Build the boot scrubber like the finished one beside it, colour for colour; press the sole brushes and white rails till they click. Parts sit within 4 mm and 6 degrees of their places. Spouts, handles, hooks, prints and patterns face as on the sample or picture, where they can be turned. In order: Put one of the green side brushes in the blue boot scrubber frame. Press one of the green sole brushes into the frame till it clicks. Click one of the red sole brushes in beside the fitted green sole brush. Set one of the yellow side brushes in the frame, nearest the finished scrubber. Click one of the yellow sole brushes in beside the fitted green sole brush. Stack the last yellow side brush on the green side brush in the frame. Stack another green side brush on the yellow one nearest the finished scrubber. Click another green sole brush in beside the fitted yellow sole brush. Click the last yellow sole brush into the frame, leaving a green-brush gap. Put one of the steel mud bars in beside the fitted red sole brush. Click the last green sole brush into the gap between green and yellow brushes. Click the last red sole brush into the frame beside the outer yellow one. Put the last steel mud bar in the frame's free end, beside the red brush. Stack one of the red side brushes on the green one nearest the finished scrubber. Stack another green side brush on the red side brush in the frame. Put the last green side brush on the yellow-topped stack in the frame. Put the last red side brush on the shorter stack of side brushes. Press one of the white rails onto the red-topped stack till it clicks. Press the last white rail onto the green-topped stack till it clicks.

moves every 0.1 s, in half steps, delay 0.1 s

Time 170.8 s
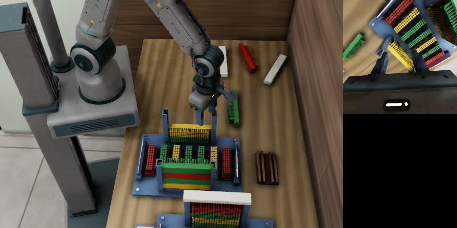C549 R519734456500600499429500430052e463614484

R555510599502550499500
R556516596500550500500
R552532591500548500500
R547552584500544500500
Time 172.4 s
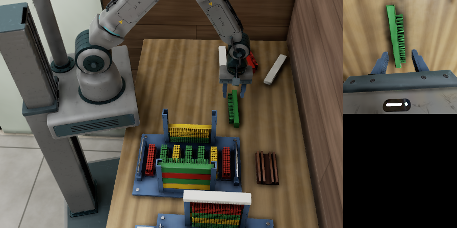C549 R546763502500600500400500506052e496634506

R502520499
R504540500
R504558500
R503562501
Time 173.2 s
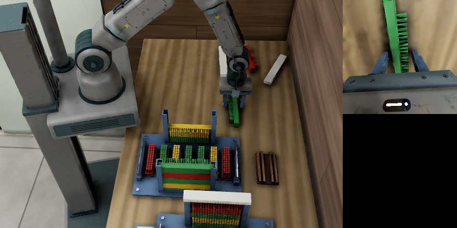C549 R547778502500600500400500506052e505644506

hold
hold
R500502500500500500460
R500502500500500500460
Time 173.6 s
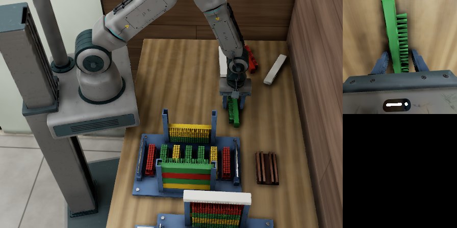C549 R547779502500600500400500506043e505644506

R500502500500500500460
R500502500500500500490
R500502500500500500490
R500502500500500500490
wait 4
R497480497500496500500
R489458494500490500500
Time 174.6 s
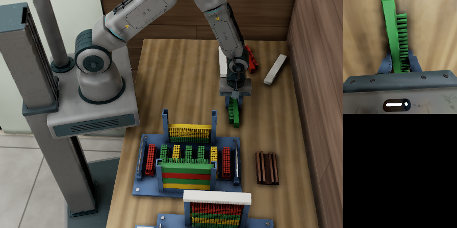C549 R547778502500600500400500505033e504643506

R474438483500476500500
R458428470500460500500
R446420462500448500500
R437416456500442500500
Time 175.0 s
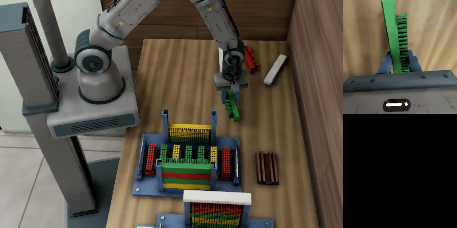C549 R539763497501600500402501480033e493631500

R434416455500440500500
R434418454501438502500
R434418454501438502500
R434420454501436502500
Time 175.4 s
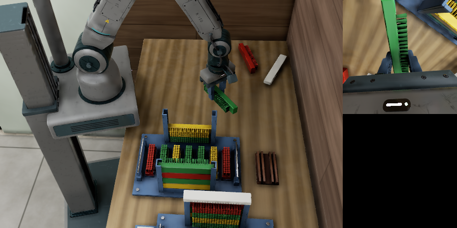C549 R525746488500600501420501440033e473617492

R432436454500436500500
R431456452500436500500
R434478454498436501500
R436492455498438501500
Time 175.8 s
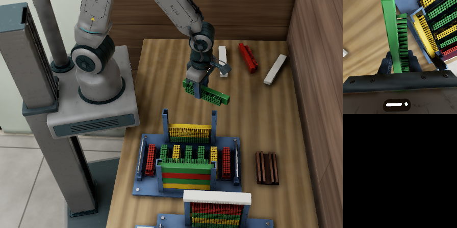C549 R511735478500600500455500411033e455611490

R446500462500446500500
R454500467501456502500
R466500475500466500500
R476502484500476500500
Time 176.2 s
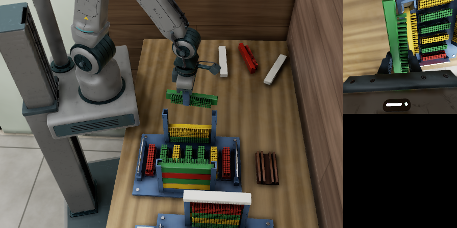C549 R501735471500600500486500401033e449609489

R488502492500488500500
hold
hold
hold
R502504480499500498500
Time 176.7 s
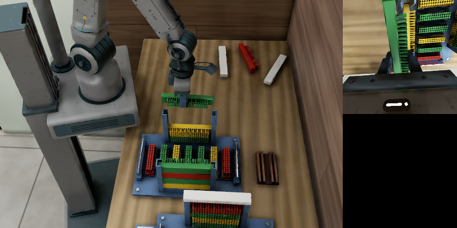C549 R500735470500600500492500400033e448609489

R506506461498500494500
R506508457500500494500
R504508466498500494500
R501510482
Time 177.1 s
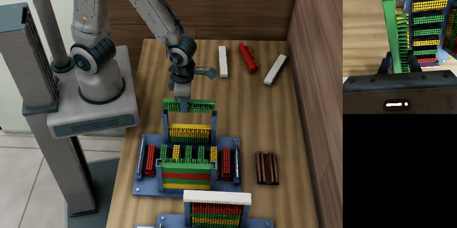C549 R500736463503600500492500400033e449609487

R501512493
R499514498
R500516500
R500516500
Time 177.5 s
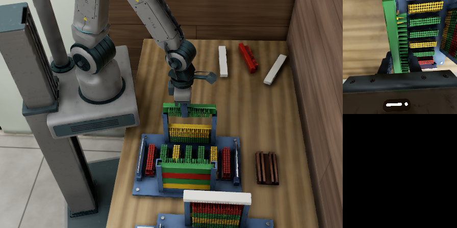C549 R501737462504600499492499400033e451610486

R500516500
hold
hold
R500502500
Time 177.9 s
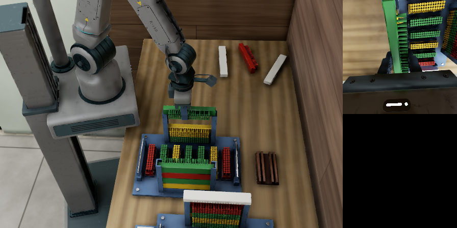C549 R501740462504600499492499400033e453610484

hold
hold
hold
R500518500
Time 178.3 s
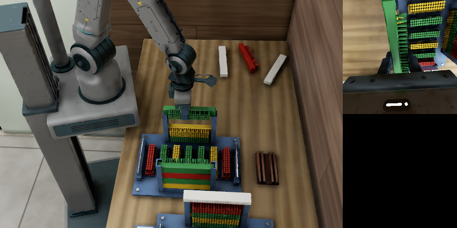C549 R501740462504600499492499400033e453611484

R500538500
R500556500
R500560500
R498554501
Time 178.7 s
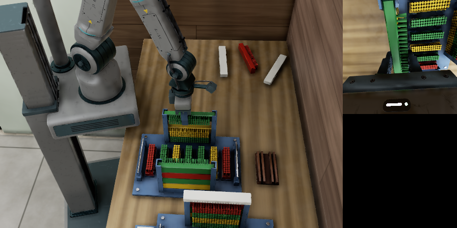C549 R501750462504600499492499400033e462614480

R500540500
R500526500
R500514500500500500510
hold
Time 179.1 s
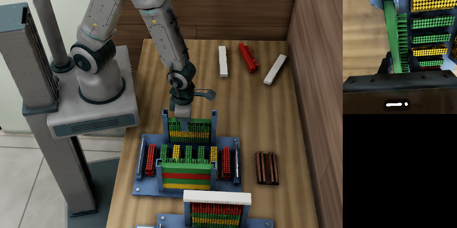C549 R501755462504600499492499400035e467617477

hold
R500502500
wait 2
R500482500
R501462502
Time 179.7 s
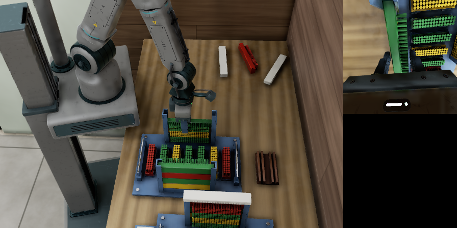C549 R501755462504600499492499400043e466616477

R503446507500502500500
R509444516500504500500
R524462538500512500500
R538486562501520502509
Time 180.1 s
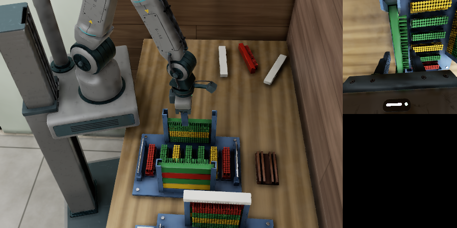C549 R502744464504600499489499401043e457612484

R548508582501526502500
R554516590501530502500
R555518592500532500500
R557518591500532500500
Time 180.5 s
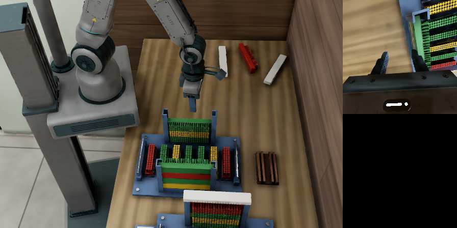C549 R512745481503600498471499404052e465614491

R555518594502530499500e542518535
R555518594503530501500
R555516592502532499500
R557518591500532500500
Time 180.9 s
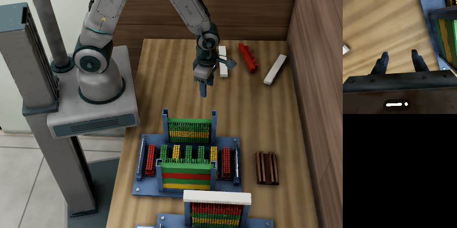C549 R524748500502600498451499413052e475618500

R555518594500530500500
R555518594503530501500
R555516592502530499500
R557516591500532500500
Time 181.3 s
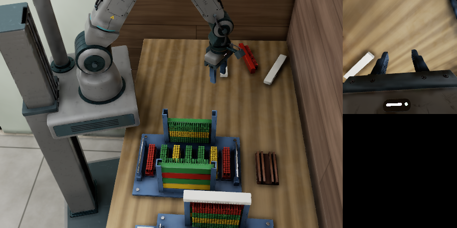C549 R535751519501600499433500426052e483625511

R555518594500530500500
R555520594502530499500
R555518592502530499500
R557516591502530499500
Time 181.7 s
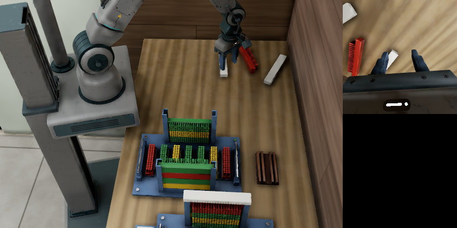C549 R547755538500600499418500443052e490633524

R557516591502530499500
R555518592502530499500
R554518590500530500500
R552518587500528500500
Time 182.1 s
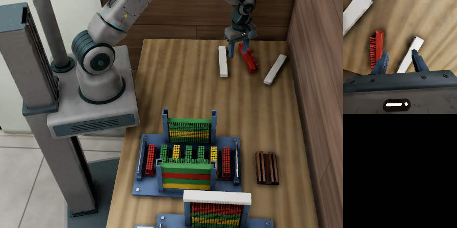C549 R557757554500600499409500459052e495642533

R545518574502524499500
R535520559502520499500
R525522540502514499500
R516522524502508499500
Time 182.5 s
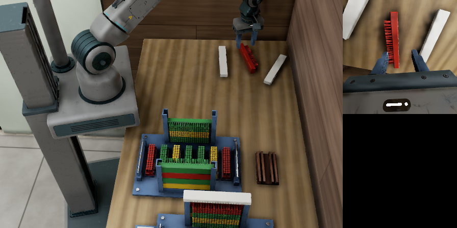C549 R567760570500600500403499476052e499654543

R508514510
hold
R500502500499500498500
hold
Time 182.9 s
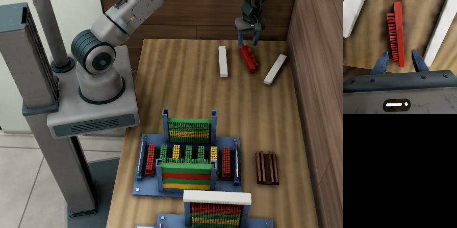C549 R569763573500600500402500480052e500659545

hold
R504520498500502500500
R509540496
R509558496
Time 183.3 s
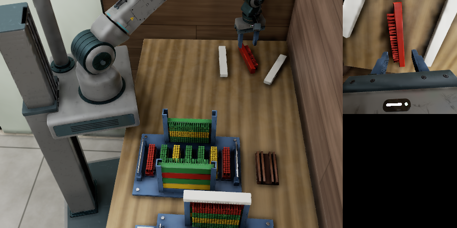C549 R569765573500600500402500481052e501661545

R508562499500502500500
R502554499
R502540499
R500522500
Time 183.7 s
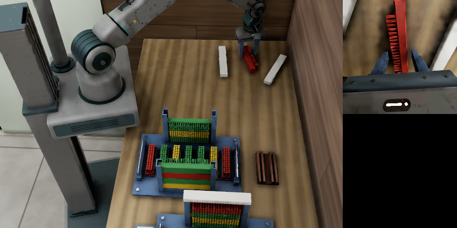C549 R571777573500600500402500482052e504668546

R499512498
hold
hold
R500502500500500500460
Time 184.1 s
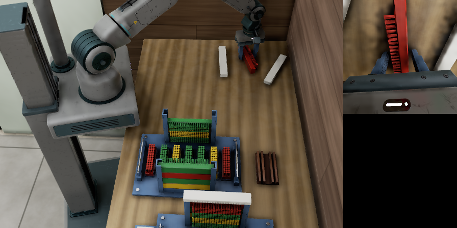C549 R571779573500600500402500482052e505669546

R500502500500500500460
R500502500500500500460
R500502500500500500490
R500502500500500500490
R500502500500500500490
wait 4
R497482493500502500500
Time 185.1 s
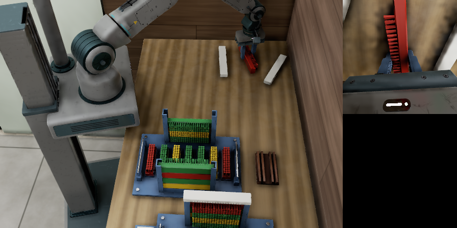C549 R571779573500600500402500482033e505669546

R491464482500508500500
R477454460500520500500
R464458437500532500500e475424471
R454462419500542500500
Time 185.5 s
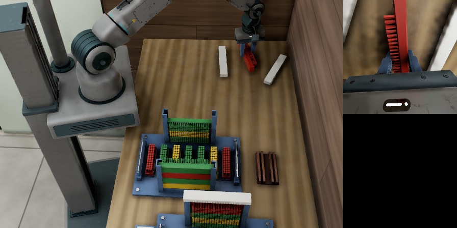C549 R567772567500600500400500491033e501658543

R449464411500546500500
R445466408499546503500
R445466408499546503500
R446466405498548501500
